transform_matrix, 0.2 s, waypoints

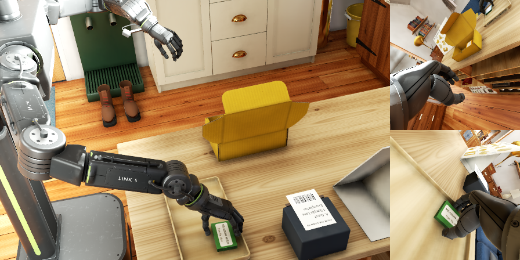R 520 -584 25, -1 -19 -98, 100 -4 0, 55, tips 13 6 105, 18 73 106, 3 73 105, -11 73 102, -23 75 92. L 506 85 155, 26 -5 -96, -62 76 -21, 31, tips 12 -17 104, 18 -60 105, 3 -61 105, -11 -61 102, -23 -62 92. Base. Camera 380 -1275 896, 11 78 -62, 98 -19 -7
right matrix: 0.038 0.999 -0.007 0.520 0.982 -0.039 -0.186 -0.584 -0.186 0.000 -0.983 0.025; gripper: 0.055; thumb: 0.013 0.006 0.105; index: 0.018 0.073 0.106; middle: 0.003 0.073 0.105; ring: -0.011 0.073 0.102; little: -0.023 0.075 0.092
left matrix: -0.743 -0.615 0.265 0.506 -0.647 0.761 -0.049 0.085 -0.171 -0.208 -0.963 0.155; gripper: 0.031; thumb: 0.012 -0.017 0.104; index: 0.018 -0.060 0.105; middle: 0.003 -0.061 0.105; ring: -0.011 -0.061 0.102; little: -0.023 -0.062 0.092
base: 0.000 0.000 0.000

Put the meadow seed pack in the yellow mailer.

right matrix: 0.035 0.999 -0.003 0.518 0.981 -0.035 -0.192 -0.584 -0.192 0.004 -0.981 0.017; thumb: 0.013 0.005 0.105; middle: 0.003 0.073 0.106
left matrix: -0.745 -0.611 0.266 0.506 -0.644 0.764 -0.049 0.085 -0.174 -0.208 -0.963 0.155; gripper: 0.030; index: 0.018 -0.060 0.106; little: -0.023 -0.061 0.092
